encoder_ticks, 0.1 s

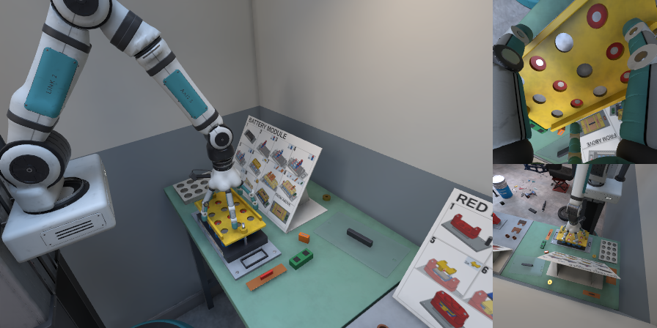R joints 8 28 124 0 28 -9, 479 -55 108, 0 0 -100, 100 3 0, 154, tips 0 -87 147, 89 -29 145, 49 68 147, -49 68 147, -89 -29 145. Torso joints 801. Base. Camera 234 -721 656, 38 78 -49, 87 -48 -10
2134,2368,3463,2045,2362,1944,154,0,-87,147,89,-29,145,49,68,147,-49,68,147,-89,-29,145,801,0,0,2048

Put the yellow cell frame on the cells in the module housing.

2132,2349,3470,2041,2371,1949,158,0,-91,147,99,-32,140,52,72,147,-53,73,147,-99,-32,140,801,0,0,2048
